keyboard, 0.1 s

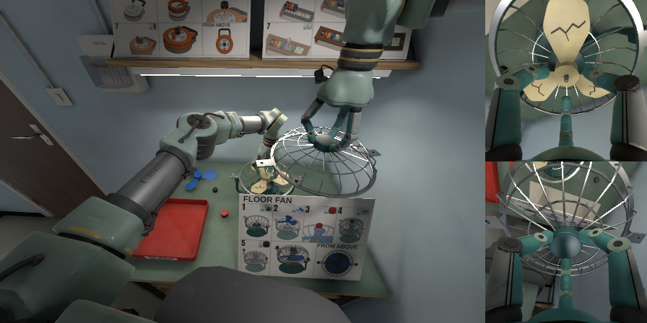R 196 210 320, 1 100 0, 96 -1 -28, 41, tips 0 -29 146, 25 14 145, -25 14 145. L 106 497 506, 0 100 0, -100 0 1, 56, tips 0 36 147, 31 -18 147, -31 -18 147. Base. Head 13 41. Camera 1540, 0 66 75, 100 0 0

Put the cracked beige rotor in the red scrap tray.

R> x15 L> f5 x1
